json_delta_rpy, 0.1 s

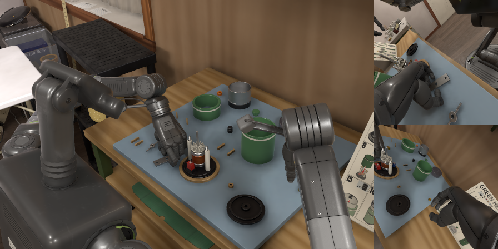R 449 -279 184, 0 1 -100, 88 47 0, 14, tips 15 32 124, 24 61 126, 6 61 125, -10 40 66, -21 39 59. L 404 96 14, 0 0 -100, 24 97 0, 17, tips 17 -25 106, 17 -69 107, 6 -43 74, -10 -40 66, -22 -39 60. Base. Camera -84 -587 745, 52 62 -59, 74 -67 -6

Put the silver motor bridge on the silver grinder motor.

{"left": {"grip": 0.14, "thumb": {"thumb_x": -0.1, "thumb_y": -3.0, "thumb_z": 0.0}, "index": {"index_x": 0.5, "index_y": 3.7, "index_z": -0.6}}}
